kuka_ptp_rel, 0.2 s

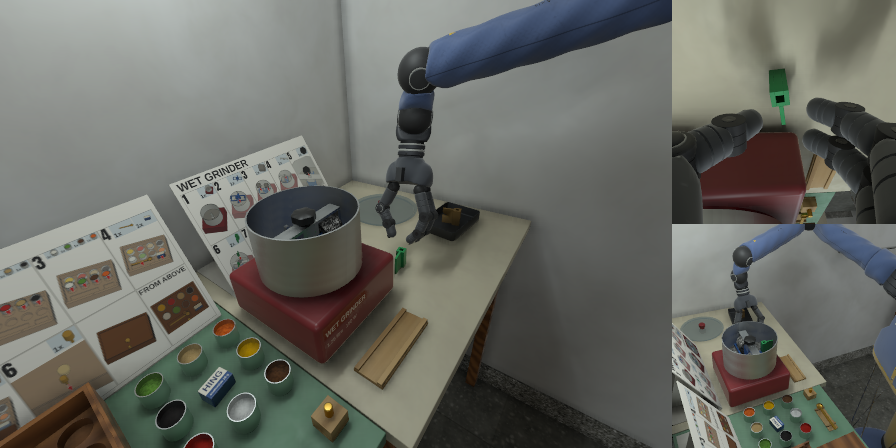R joints 116 54 -125 102 -70 32 -61, 700 -364 896, -20 29 -94, -94 -32 10, 36, tips 0 -30 176, 15 29 178, -15 28 178. Torso joints 604. Base. Camera 233 76 1303, 75 -42 -51, -53 -84 -9

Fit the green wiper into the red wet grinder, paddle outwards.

PTP_REL {A1 -0.04, A2 -0.21, A3 0.06, A4 0.30, A5 0.07, A6 -0.50, A7 0.02}
GRIP(35.8)
